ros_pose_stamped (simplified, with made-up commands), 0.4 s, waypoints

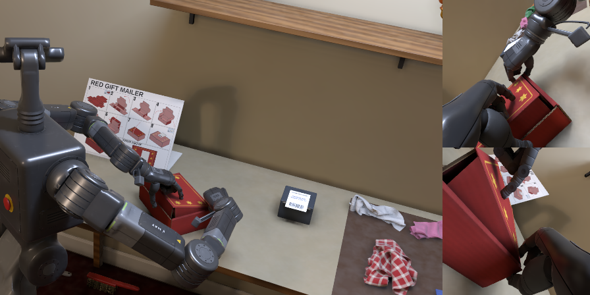R 567 -122 57, 44 31 -84, 19 89 43, 6, tips 14 32 124, 16 62 125, 6 43 73, -9 41 64, -21 39 58. L 422 -48 104, 19 -7 -98, -91 36 -21, 50, tips 14 -4 125, 15 -96 125, 6 -43 74, -10 -40 66, -22 -39 60. Base. Camera -495 -1154 1114, 63 61 -48, 74 -67 12
right_pose: {position: {x: 0.5674, y: -0.1224, z: 0.0575}, orientation: {x: 0.140, y: 0.949, z: 0.194, w: 0.205}}
right_gripper: {position: 0.0061}
right_thumb: {thumb_x: 0.0137, thumb_y: 0.0317, thumb_z: 0.1238}
right_index: {index_x: 0.0157, index_y: 0.0623, index_z: 0.1247}
right_middle: {middle_x: 0.0065, middle_y: 0.0434, middle_z: 0.0727}
right_ring: {ring_x: -0.0095, ring_y: 0.0407, ring_z: 0.0644}
right_little: {little_x: -0.0213, little_y: 0.0390, little_z: 0.0580}
left_pose: {position: {x: 0.4220, y: -0.0483, z: 0.1040}, orientation: {x: -0.559, y: 0.823, z: -0.086, w: 0.059}}
left_gripper: {position: 0.0502}
left_thumb: {thumb_x: 0.0141, thumb_y: -0.0042, thumb_z: 0.1246}
left_index: {index_x: 0.0150, index_y: -0.0957, index_z: 0.1250}
left_middle: {middle_x: 0.0060, middle_y: -0.0432, middle_z: 0.0742}
left_ring: {ring_x: -0.0098, ring_y: -0.0398, ring_z: 0.0658}
left_little: {little_x: -0.0217, little_y: -0.0395, little_z: 0.0596}
base: {forward: 0.0000, left: 0.0000, turn_left: 0.000}

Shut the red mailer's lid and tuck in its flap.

right_pose: {position: {x: 0.5670, y: -0.1232, z: 0.0603}, orientation: {x: 0.140, y: 0.949, z: 0.194, w: 0.205}}
right_gripper: {position: 0.0052}
right_thumb: {thumb_x: 0.0156, thumb_y: 0.0324, thumb_z: 0.1238}
right_index: {index_x: 0.0158, index_y: 0.0620, index_z: 0.1247}
right_middle: {middle_x: 0.0064, middle_y: 0.0435, middle_z: 0.0729}
right_ring: {ring_x: -0.0095, ring_y: 0.0408, ring_z: 0.0641}
right_little: {little_x: -0.0212, little_y: 0.0394, little_z: 0.0576}
left_pose: {position: {x: 0.4155, y: -0.0470, z: 0.0888}, orientation: {x: -0.560, y: 0.825, z: -0.059, w: 0.042}}
left_gripper: {position: 0.0524}
left_thumb: {thumb_x: 0.0148, thumb_y: -0.0019, thumb_z: 0.1246}
left_index: {index_x: 0.0152, index_y: -0.0947, index_z: 0.1250}
left_middle: {middle_x: 0.0060, middle_y: -0.0428, middle_z: 0.0737}
left_little: {little_x: -0.0215, little_y: -0.0395, little_z: 0.0597}
